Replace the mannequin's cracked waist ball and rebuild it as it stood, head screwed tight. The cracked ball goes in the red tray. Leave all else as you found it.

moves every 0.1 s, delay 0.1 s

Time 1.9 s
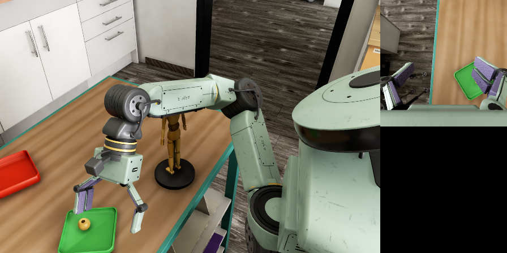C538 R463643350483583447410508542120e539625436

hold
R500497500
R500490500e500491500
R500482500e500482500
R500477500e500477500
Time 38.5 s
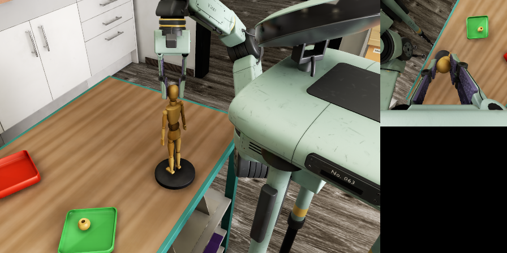C538 R494611425500594466400500499028e548611489

R500500500500491500500
R500500500500486500500
R500500500500484500500
R500500500500484500500e487499498
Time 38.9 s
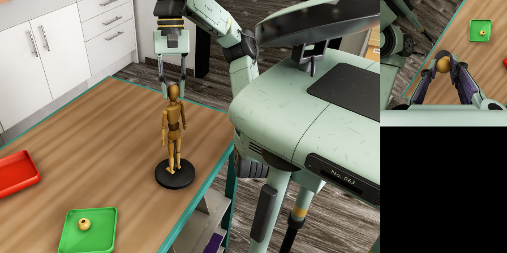C538 R494611425504594466401500487028e544613490

R500499500500487500500e499492495
R500495500501493500500e507486493
R500491500e509485492
R500493499e506491495
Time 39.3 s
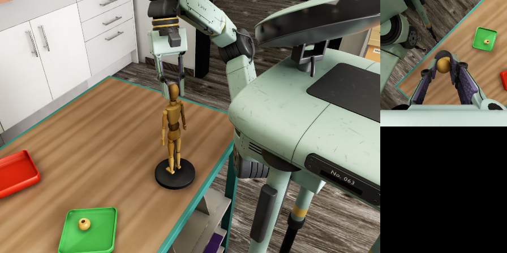C538 R494610425511594468405500469028e543609487

Re502497498
hold
hold
hold
R498495505499501503500
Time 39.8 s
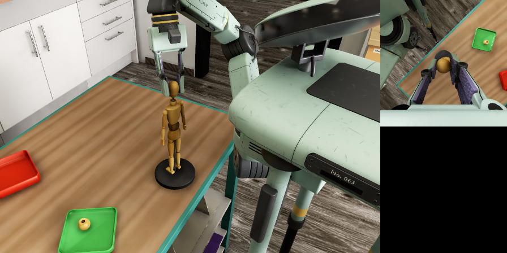C538 R494609424511594468405500469028e543608487

R496491511498504506500
R490499523499509506500
R482513533500513504500
R475525535500516503500e515517510
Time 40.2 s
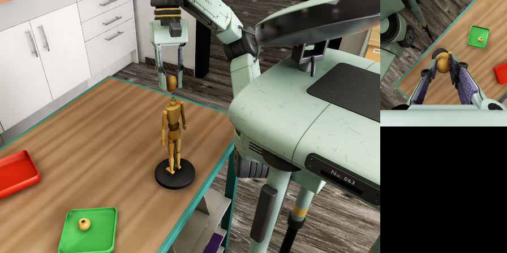C538 R492607430502594466403494476028e546610488

R472532532501517502500e515516509
R470538523501518501500e511514507
R469541512500518501500
R468545503500517500500
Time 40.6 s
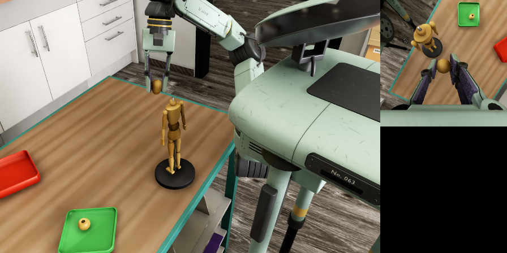C538 R480620443492594467400492499028e551617492

R470544496500515499500
R470545491500515498500
R470546490499515498500
R470546490499515499500
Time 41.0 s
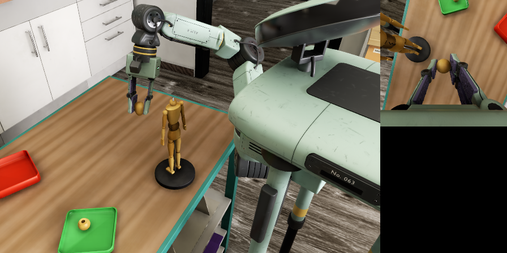C538 R467639442487594469403494523028e550621494

R471545490499515499500e488501500
R471544489499514499500
R471544490499514499500
R474540491499513499500e477516503
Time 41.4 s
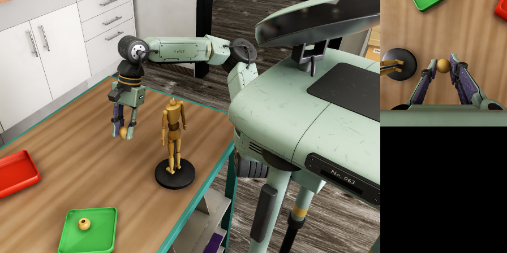C538 R453661437483594471411497546028e542623495

R477536491498512499500e477521504
R483526493499509499500e484513502
R490516496500505500500
R495507498
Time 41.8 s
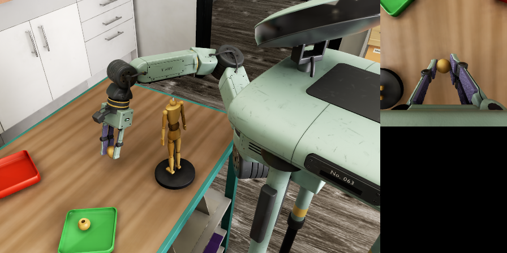C538 R444674435480594472419500558028e535628496

R498502499500501500500
hold
hold
hold
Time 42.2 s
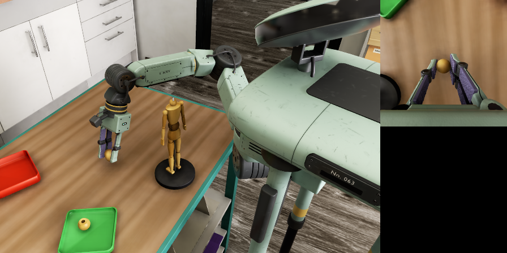C538 R443676434480594473420500560028e534629495

R501507500
R501513500
R500513500
R500509500499500500515
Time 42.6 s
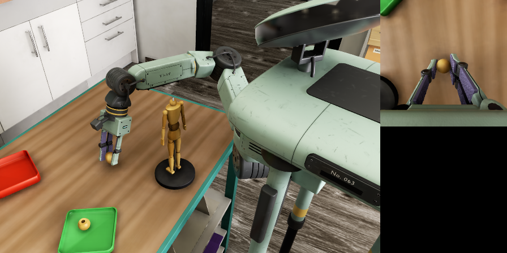C538 R443679434480594473420500560028e534630496

hold
R500501500
hold
hold
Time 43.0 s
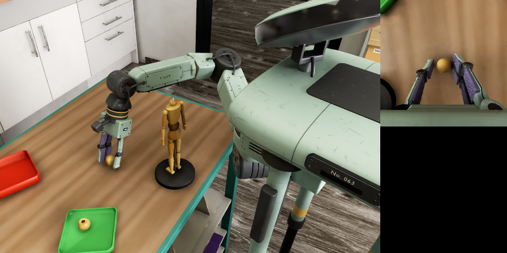C538 R443681434480594472420501560043e534631496

hold
hold
R501488502
R503474503501500500495
R507461503
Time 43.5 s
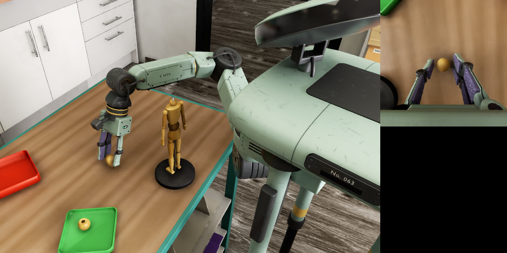C538 R444676435480594473420500560043e535629496

R510454502
R517452497501501499500e507486496
R524455491502501499500e505491497
R526458489503501499500e501495498
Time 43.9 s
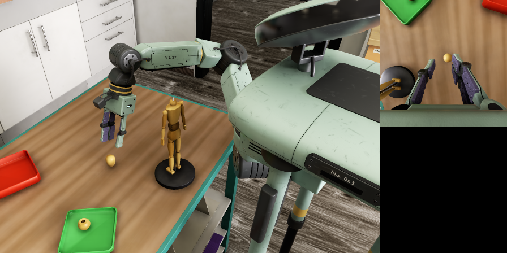C538 R451656434480595475421499561038e538623494

R527457489503502498500e499493497
R527457489502502498500e502485494
R528457488502501498500
R528456488503501498500
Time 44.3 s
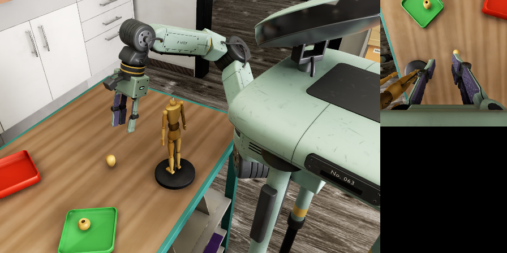C538 R463637429481596479422498563038e540617492

R528457489503502498500
R528458489502502498500
R529458490502502498500
R534462493503502498500
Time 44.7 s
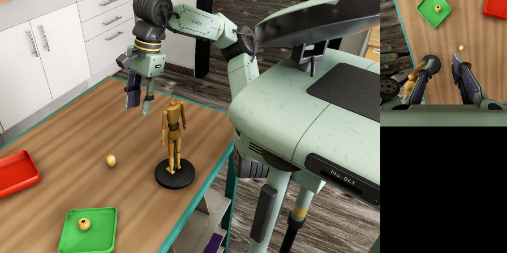C538 R475618424482597483424497565038e544606486

R538468497503502498500
R539477501502501498500
R536486504502501498500
R526494505
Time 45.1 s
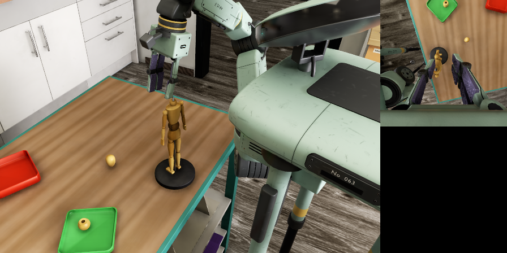C538 R491608424483598488425495566038e552602483

R517497504501501499500
R508499503
hold
hold
